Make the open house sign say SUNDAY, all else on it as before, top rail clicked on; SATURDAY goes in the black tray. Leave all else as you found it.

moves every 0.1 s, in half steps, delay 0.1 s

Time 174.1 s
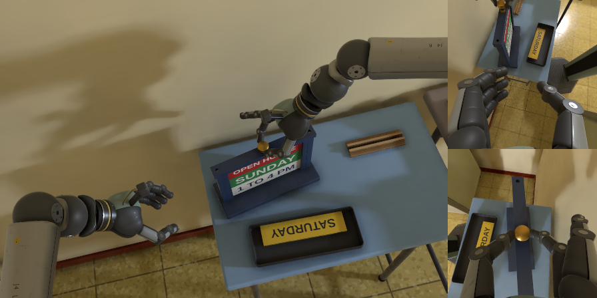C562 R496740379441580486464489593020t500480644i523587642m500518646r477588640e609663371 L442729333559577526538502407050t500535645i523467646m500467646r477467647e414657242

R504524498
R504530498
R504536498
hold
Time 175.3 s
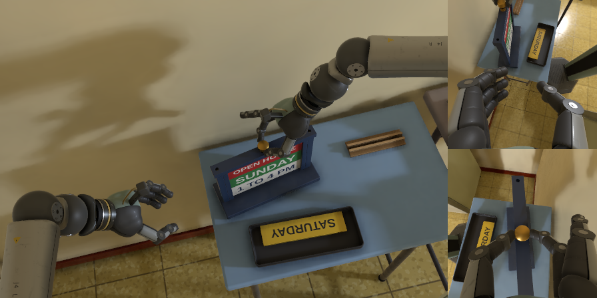C562 R497739379442580486464490593020t500480644i523587642m500518646r477588640e609663371 L442729333559577525538502407050t500535645i523467646m500467646r477467647e414657242

hold
R501496499
R501496499
R501502499
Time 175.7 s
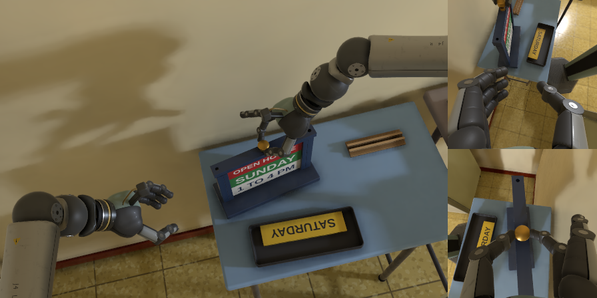C562 R497738379442580486464490593020t500480644i523587642m500518646r477589640e610663371 L442729333559577526538502407050t500535645i523467646m500467646r477467647e414657241

R501508499
hold
hold
R503500500
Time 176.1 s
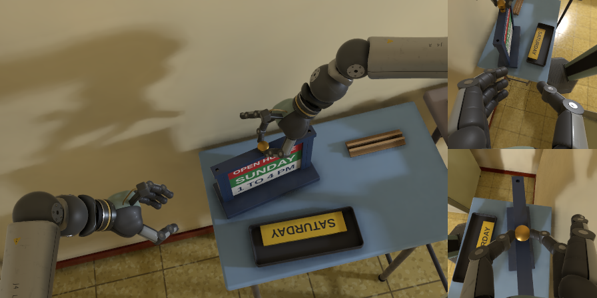C562 R496740379442580486464490593020t500480644i523587642m500518646r477588640e609663371 L442729333559577525538502407050t500535645i523467646m500467646r477467647e414657241

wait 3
R501518499e492502501
R503534497
R504544498
R504552498
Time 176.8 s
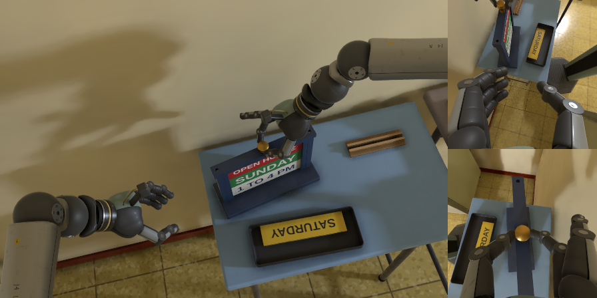C562 R496740379441579486464489593020t500481644i523587642m500518645r477589640e609663371 L443729332558577526538502407050t500535645i523467646m500467646r477467647e414657242

R504552501
hold
R499502504500500500500t500518493i500501499
hold
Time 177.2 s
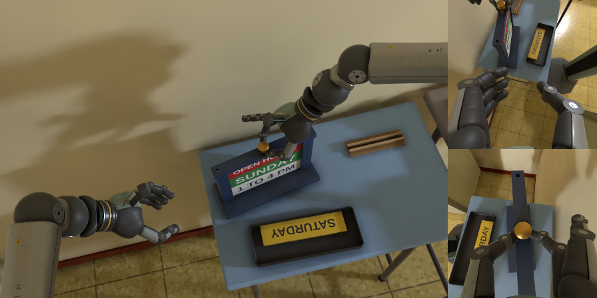C562 R497743379441580486464490593012t500486641i523587642m500515645r477589640e609664370 L443729333559577525538502407050t500535645i523467646m500467646r477467647e415657242

Rt500519492i500500499 L500498497
Ri500497501
Ri500496502
Ri500494503
